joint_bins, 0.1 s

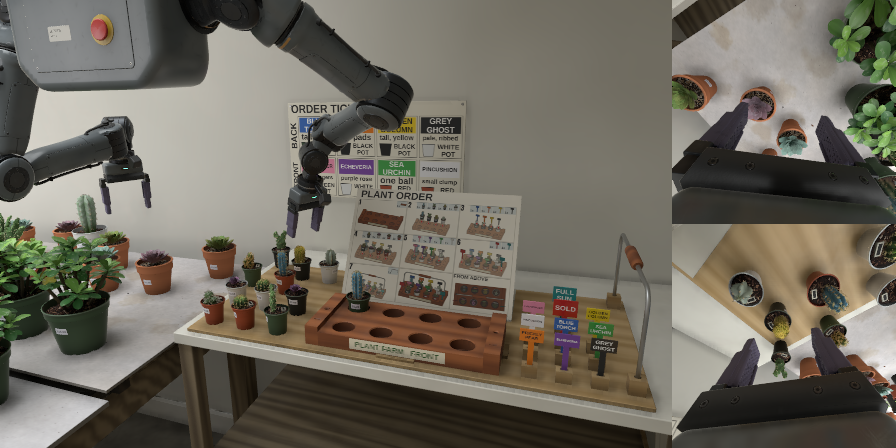R joints 43 39 -74 91 -57 -28 60, 443 -144 168, 12 24 -96, -89 46 0, 72. L joints -22 10 0 126 33 -106 26, 291 313 241, 0 0 -100, -82 58 0, 94. Torso joints 711. Base. Camera -794 -740 567, 89 36 -27, 37 -93 -3

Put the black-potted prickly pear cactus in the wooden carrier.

131 115 129 115 126 126 132 196 128 128 128 128 128 128 128 255 128 128 128 128
